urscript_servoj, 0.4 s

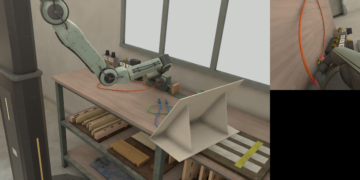R joints 24 31 74 44 -92 -122, 715 -126 47, 55 -4 -83, -4 100 -7, 2, tips 24 41 129, 24 69 130, 8 54 76, -14 52 67. Torso joints 641. Base. Camera -524 -1090 694, 66 63 -40, 70 -71 5
servoj([0.4217, 0.5414, 1.2880, 0.7617, -1.6125, -2.1320])
rq_move(251)
set_thumb([0.024, 0.041, 0.129])
set_index([0.024, 0.069, 0.130])
set_middle([0.008, 0.054, 0.076])
set_ring([-0.014, 0.052, 0.067])
set_torso([0.641])
set_base([0.000, 0.000, 0.0000])

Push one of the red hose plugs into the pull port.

servoj([0.4190, 0.5693, 1.2398, 0.7605, -1.5967, -2.1442])
rq_move(255)
set_thumb([0.025, 0.063, 0.116])
set_index([0.028, 0.051, 0.119])
set_base([0.000, 0.000, 0.0002])
